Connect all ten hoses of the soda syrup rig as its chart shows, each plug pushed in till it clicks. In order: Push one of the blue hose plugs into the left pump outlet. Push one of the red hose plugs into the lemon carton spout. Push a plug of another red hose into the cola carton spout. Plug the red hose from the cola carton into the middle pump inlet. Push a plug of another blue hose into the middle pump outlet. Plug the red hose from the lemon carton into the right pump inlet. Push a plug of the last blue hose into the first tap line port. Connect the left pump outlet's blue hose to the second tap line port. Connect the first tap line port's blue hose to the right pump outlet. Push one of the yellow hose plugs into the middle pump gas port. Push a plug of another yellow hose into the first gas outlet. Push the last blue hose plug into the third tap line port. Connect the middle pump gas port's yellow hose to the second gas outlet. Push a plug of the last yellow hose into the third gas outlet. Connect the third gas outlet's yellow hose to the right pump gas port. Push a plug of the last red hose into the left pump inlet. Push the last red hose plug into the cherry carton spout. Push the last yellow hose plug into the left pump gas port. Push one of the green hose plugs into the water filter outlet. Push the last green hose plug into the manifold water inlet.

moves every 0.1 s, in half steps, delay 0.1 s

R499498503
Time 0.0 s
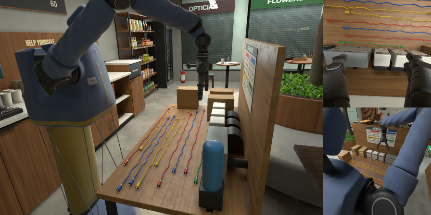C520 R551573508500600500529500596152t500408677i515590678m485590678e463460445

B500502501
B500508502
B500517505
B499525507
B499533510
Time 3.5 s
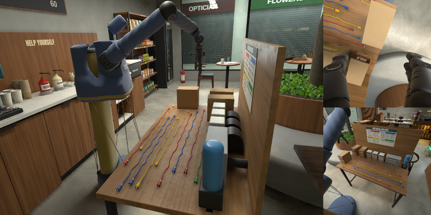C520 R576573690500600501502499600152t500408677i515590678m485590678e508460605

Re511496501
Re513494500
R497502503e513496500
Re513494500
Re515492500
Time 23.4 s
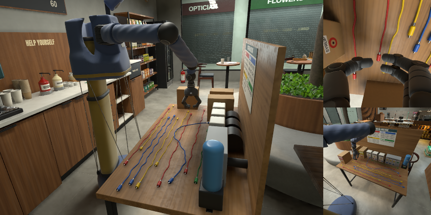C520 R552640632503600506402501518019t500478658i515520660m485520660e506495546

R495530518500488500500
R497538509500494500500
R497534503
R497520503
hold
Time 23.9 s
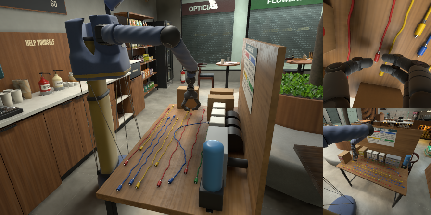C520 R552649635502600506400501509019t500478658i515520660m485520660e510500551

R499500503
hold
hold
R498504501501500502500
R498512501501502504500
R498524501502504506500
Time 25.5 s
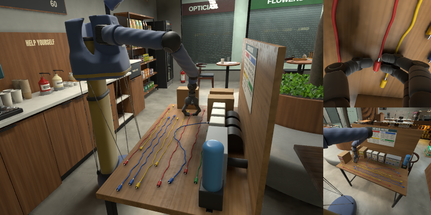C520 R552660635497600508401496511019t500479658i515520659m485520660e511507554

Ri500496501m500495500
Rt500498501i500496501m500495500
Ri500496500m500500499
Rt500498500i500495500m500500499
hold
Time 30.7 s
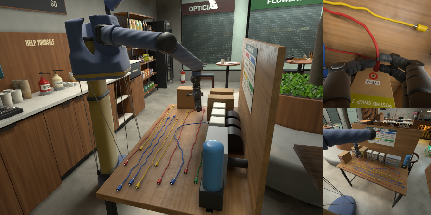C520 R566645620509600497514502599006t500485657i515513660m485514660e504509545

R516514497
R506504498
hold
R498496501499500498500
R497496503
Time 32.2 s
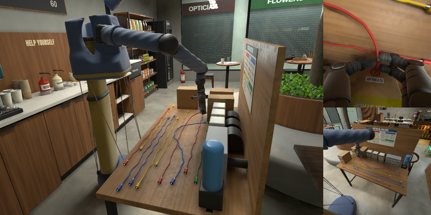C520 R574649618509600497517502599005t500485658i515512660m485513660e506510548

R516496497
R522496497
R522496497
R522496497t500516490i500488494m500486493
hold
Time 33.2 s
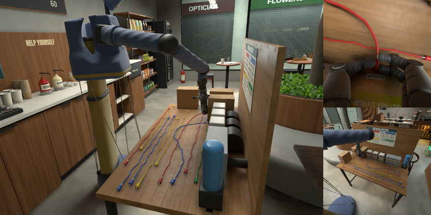C520 R577649617510599497517502599005t500485659i515511659m485513660e507511549

R480496508
R473496508
R478494509
R485496507
hold
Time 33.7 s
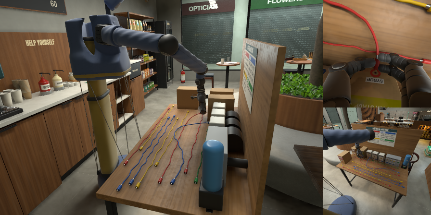C520 R574649618510599497517502599005t500485659i515511660m485513660e506511547

hold
hold
hold
hold
hold
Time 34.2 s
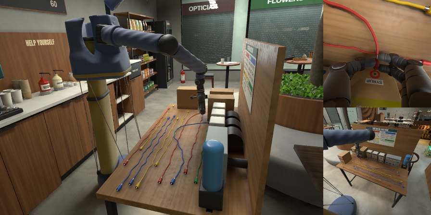C520 R573649619510599497517502599005t500485659i515511660m485513660e506511547

hold
R496490501
R492482502
R487468504
R478456509e494478487
R464452511e494474487
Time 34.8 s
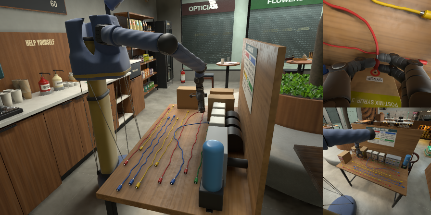C520 R571645619510599497517502599005t500485659i515511660m485513660e505509546

R453454517
R455464516501494502500
R464472518501488502500
R474484517501480502500
R481492519501472502500
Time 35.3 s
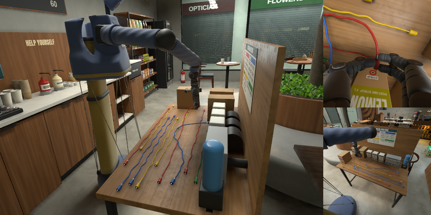C520 R561636622510599498511501599005t500485659i515511660m485513660e502504542

R489500518501466502500
R494504521501460502500e507498508
R496508522501452502500e510496512
R496510522501448502500e510500513
R497512524500446500500e510500513
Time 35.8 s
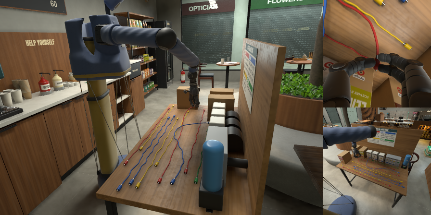C520 R559638627509600501475501597005t500485659i515511660m485513660e503502543

R499514523500446500500
R499518523500446500500
R499520523501446502500
R497520524501446502500
R497520524500446500500e518500526
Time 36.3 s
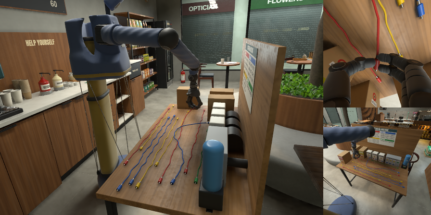C520 R559643633506600505432500573005t500485659i515511660m485513660e507502547

R499520523500448500500
R498520521500452500500
R498518520500458500500
R497518516500464500500
R498520513500470500500
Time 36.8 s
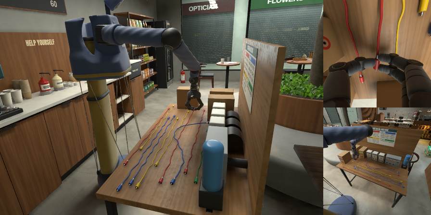C520 R559649638503600507407500538005t500485659i515511660m485513660e511503554

R497526511500478500500
R498532507500488500500
R499534503e507520515
R499526503
R499516503
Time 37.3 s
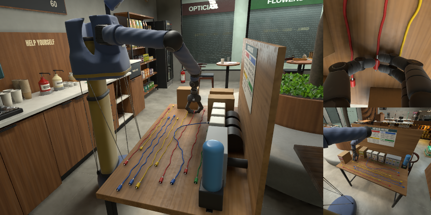C520 R559657640501600507403500525005t500485659i515511660m485513660e513506558

R498508501
hold
hold
Rm500486493
Rt500511493i500494496m500491495
Rt500499497i500504499m500502498
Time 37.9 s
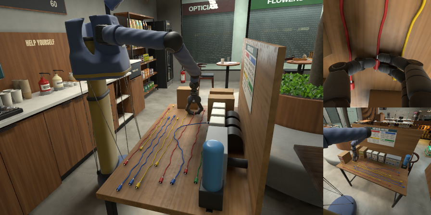C520 R559659640502600507403500525005t500485659i515511660m485513660e514508559

Rt500491500i500512500m500509500
Rt500490501i500513501m500511500
Rt500491501
Rt500496500m500504500
Rt500499500i500501500m500501500
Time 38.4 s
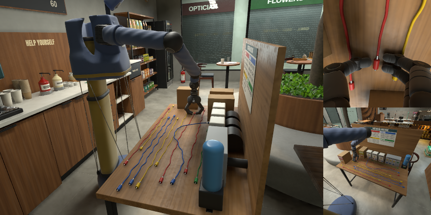C520 R559659640502600507403500525026t500475659i515523660m485523660e513508559

hold
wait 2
R499490503t500502500i500499500m500499500
R497482503t500507497i500495498m500495498
R499470503t500502499i500499499m500499499
R499458503498498501500t500507497i500494498m500495498
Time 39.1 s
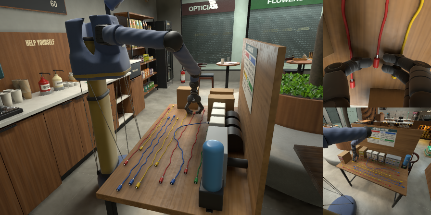C520 R559657640502600507403500525021t500478657i515521659m485521659e513507558

R499444503498494501500t500499501i500499501m500499501
R498438501499490498500t500503499i500497499m500497499
R497448497499486498500t500497502i500501501m500502502
R496462495500484500500i500501501m500501501
R499484496498486501500
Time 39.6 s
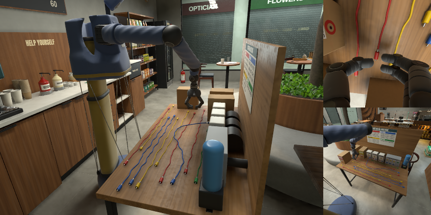C520 R559644639503600507401501517017t500480657i515519659m485520659e512499555

R499502498498490501500t500499501e504498507
R499520503
R499528503
R498526501
R498516501
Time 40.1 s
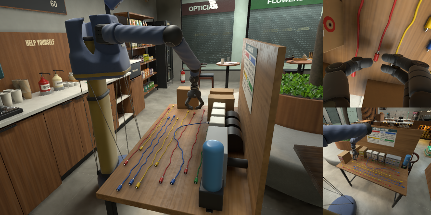C520 R559648638501600506401501511020t500478659i515520660m485520660e513499556

hold
hold
hold
R499504503
R499514503
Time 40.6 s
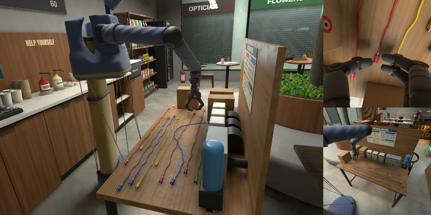C520 R559649638502600506401501511020t500478659i515520660m485520660e513500557

R499528503501502497500
R501538502e502526508
R500538500
R501530502500502500500
R499522503
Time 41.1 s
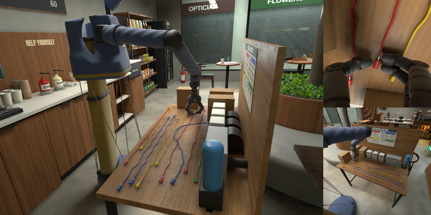C520 R560658638502600507401502512020t500478659i515520660m485520660e514505558

R497516503
hold
hold
R498506501i500501502
hold
Rt500504500i500498502m500496500
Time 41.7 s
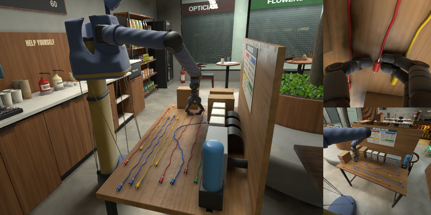C520 R560660638502600507401501513019t500478658i515519658m485520660e514507559

Ri500497502
Rt500504501m500495501
Rt500503501i500497502m500495500
Rt500503501i500497502m500495500
Rt500498501m500500499
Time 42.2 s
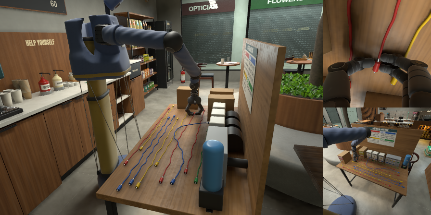C520 R560660638502600506401501513011t500483658i515517659m485515660e514507559

Rt500497500i500497501
Ri500496501m500501500
hold
Rt500499501
Ri500497502
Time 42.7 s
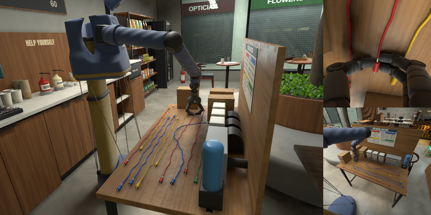C520 R560660638502600506401501513011t500481658i515514658m485516660e514508559

hold
Ri500497502
Ri500497502
hold
Ri500497502
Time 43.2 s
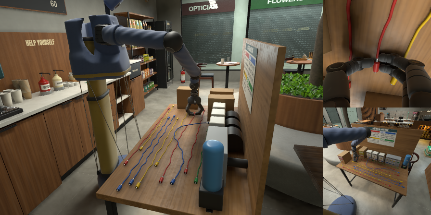C520 R560660638502600506401501513011t500481658i515512659m485516660e514507559

Rt500502500i500500501m500498499
Rt500506498i500497499m500495498
Rt500510495i500494497m500492496
Rt500511495i500493497m500491496
Ri500493498
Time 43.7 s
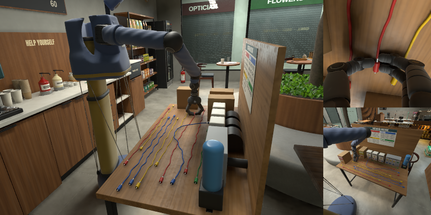C520 R560660638502600506401501513008t500483657i515512658m485514659e514508559

R499500503
R499494503
R499484503i500492498
R496472501
R496464501
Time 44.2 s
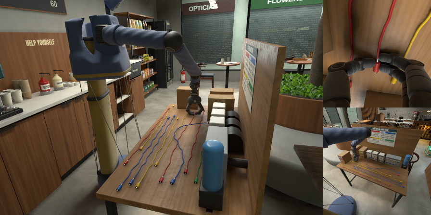C520 R560659639502600507401501513007t500484657i515512660m485515660e514507559

R498464501
R499472503
R499482503
R499492503
hold
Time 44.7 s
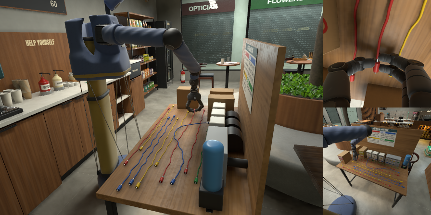C520 R560652638503600507401502513007t500484657i515512660m485515660e513503557

hold
R498488501
R498478501
R499462503e498478494
R497454503500502500500e498470492
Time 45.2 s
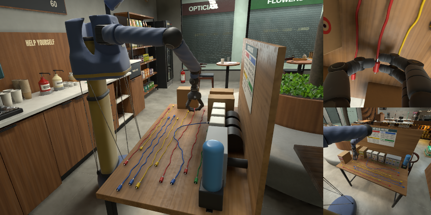C520 R560650638503600507401502513007t500484657i515512660m485515660e513502556

R497454499500508500500
R496466495498518501500
R500474492500528500500
R500484492500534500500
R498492486500542500500
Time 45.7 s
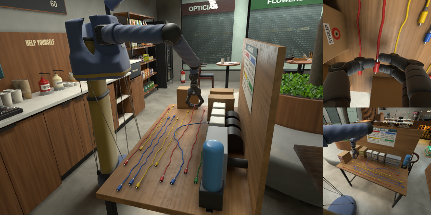C520 R560641637504600507404502528007t500484657i515512660m485515660e511496553

R497494484500550500500
R499494484500556500500e486514481
R497496482500558500500e486512481
R497496482499558498500e486516483
R497496482499556498500e486516483
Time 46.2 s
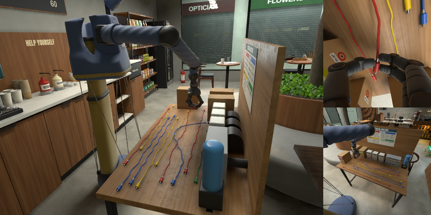C520 R560640632507600505428502569007t500484657i515512660m485515660e507499548

R499494484499556498500t500510495i500491495m500490495e486514483
R499494484499558498500e487516485
R497494482499558498500e491514490
R497496482500558500500e491516490
R501496483500556500500e494512494
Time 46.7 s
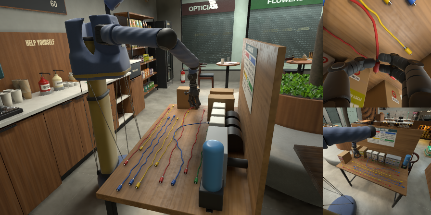C520 R560640627509600501472502596006t500484657i515512660m485515660e504503544

R503498484499550498500
R506504486499542498500
R510510486499536498500
R519518488500526500500
R526526488498518501500
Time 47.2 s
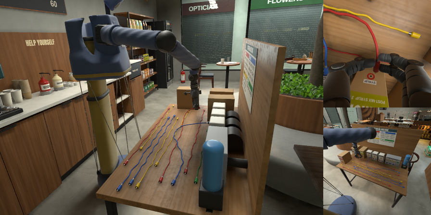C520 R562641622510599497511502599006t500484657i515512660m485515660e503506543

R532532490
R533534492499504498500
R527526494
R515514495e504506507
R506504498
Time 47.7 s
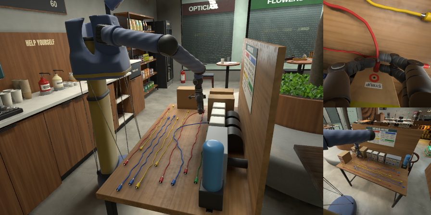C520 R570650620509599496518502598006t500484657i515512660m485515660e505511547

hold
hold
hold
R503496501t500514492i500487492m500486492
R506496500t500518489i500484490m500483490
R510496499t500518489i500483490m500482490
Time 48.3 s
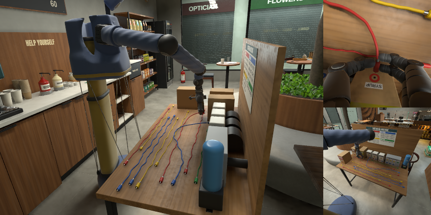C520 R571650619510599496518502598006t500485657i515512660m485515660e506511547

R514496498
R516496497t500515492i500485492m500484492
R514496498500502500500t500512494i500488494m500487493
R512496498
R512494498t500514492i500486492m500485492
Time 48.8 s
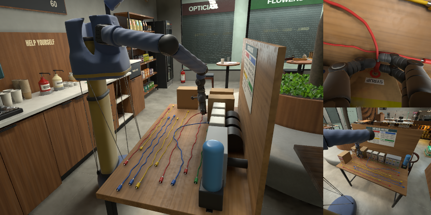C520 R575650618510599496518502598005t500485657i515512660m485515661e506511548

R518494497t500516491i500485491m500484491
R522494495t500517490i500483490m500482490
R524494495t500518489i500482489m500481489
R524494495
R518496497
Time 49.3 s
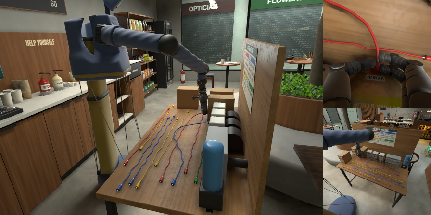C520 R577650617509599496518502598005t500485657i515512660m485514661e507511550

hold
hold
hold
hold
hold
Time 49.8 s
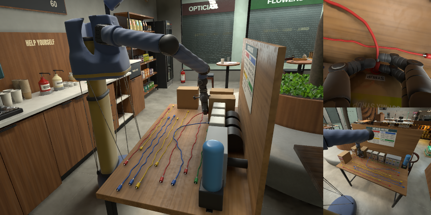C520 R579650617510599496518502598005t500485657i515512660m485514661e507511550

R502498499i500483490m500482490
R498498501t500512493i500489493m500488493
Rt500500499i500502498m500500497
Rt500491501i500511499m500508499
Rt500489502i500512500m500509499
Rt500489503i500510500m500509500
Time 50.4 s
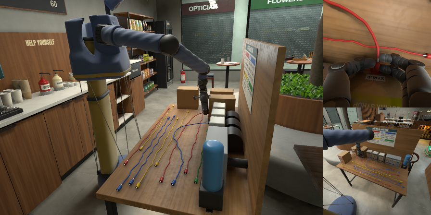C520 R579650617510599496518502598010t500483657i515515659m485517660e507511550

Rt500495501i500504500m500504500
Rt500499500i500501500m500501500
R497494503t500499499i500502500m500502500
R495490504t500490501i500511500m500510500
R492486502t500487507i500515509m500515509
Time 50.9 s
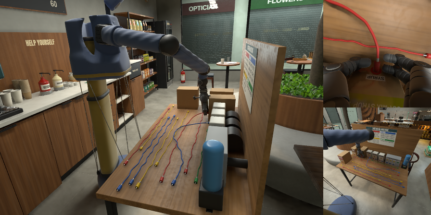C520 R579650617510599496518502598028t500474658i515524660m485524660e507511550

R489480504499498498500t500488509i500513509
R485476505499498496500i500509508m500509508
R487478506498498492500t500497503
R489482505497496490500
R490486503497496490500e495488491
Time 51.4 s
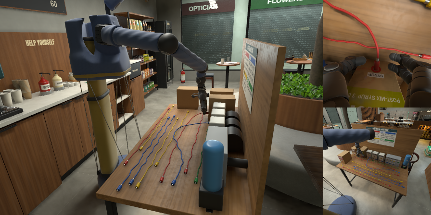C520 R576646618513599496517502598059t500460667i515541669m485541669e505509547

R490488503497496490500e496492493
R490488503497496490500
R492488502496496489500t500499500
R494488502497498490500
R495492504498498494500
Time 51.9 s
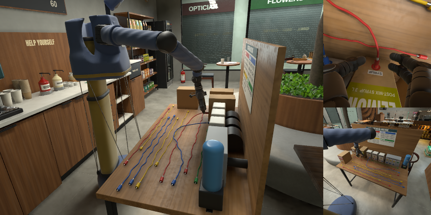C520 R575643618522597494514503599060t500459668i515541670m485541670e503507544

R495494504499498496500
hold
hold
R506498498
R513498496498502501500
